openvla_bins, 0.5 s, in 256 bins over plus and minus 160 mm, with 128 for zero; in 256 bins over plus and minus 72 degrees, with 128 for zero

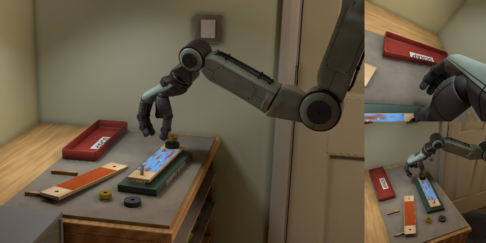R -71 30 1659, -2 96 27, -71 -20 67, 37, tips 20 30 148, 30 87 150, 8 87 150, -13 49 80. Camera 1407, 2 -96 -27

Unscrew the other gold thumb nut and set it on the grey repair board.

161 131 116 127 132 129 67 128 129 127 128 122 128 128 121 128 128 128 128
